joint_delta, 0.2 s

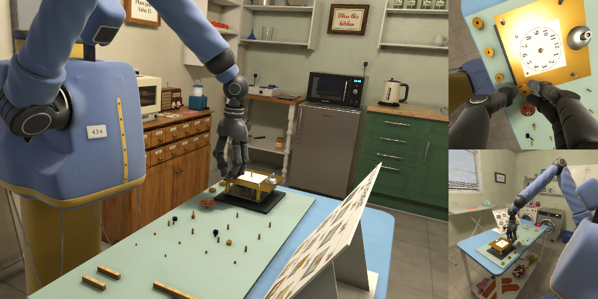R joints 147 -1 -129 117 -31 36 -139, 564 130 104, 0 -1 -100, 97 -23 0, 13, tips 0 -18 177, 15 17 178, -15 17 178. Torso joints 455. Base. Camera 1141 -782 472, -53 81 -26, 82 57 8

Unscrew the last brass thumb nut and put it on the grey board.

R512491484502526501363503t500498500i500502500m500502500 B500500500
